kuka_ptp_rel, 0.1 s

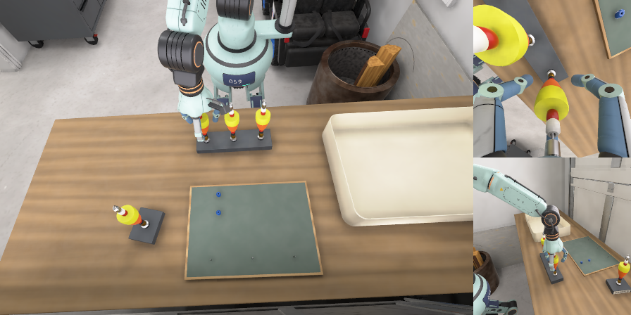R joints 17 13 104 4 53 42, 428 -127 116, 2 0 -100, 49 -87 1, 70, tips 0 -43 146, 37 22 146, -37 22 146. Torso joints 206. Base. Camera 842 -24 689, -46 -1 -89, 5 100 -4

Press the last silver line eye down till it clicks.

PTP_REL {A1 0.11, A2 -1.54, A3 -0.62, A4 -0.08, A5 2.06, A6 0.06}
GRIP(81.2)
SET_thumb({thumb_x 0.0, thumb_y -3.4, thumb_z 0.0})
SET_index({index_x 2.9, index_y 1.4, index_z 0.0})
SET_middle({middle_x -2.9, middle_y 1.4, middle_z 0.0})
